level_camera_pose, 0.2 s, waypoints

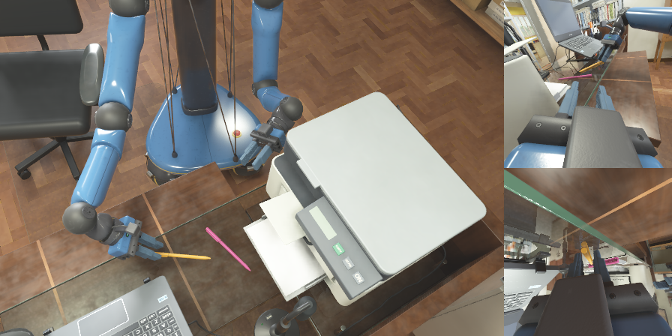R -183 1057 340, 70 71 -11, 5 10 99, 22. L 66 993 589, -55 9 -83, -74 40 54, 36. Camera 1077, 6 87 50, 100 -7 0
R454764335570571489505510599022 L517748397445509417426540554036

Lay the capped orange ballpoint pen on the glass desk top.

R455763335570570490505510599022
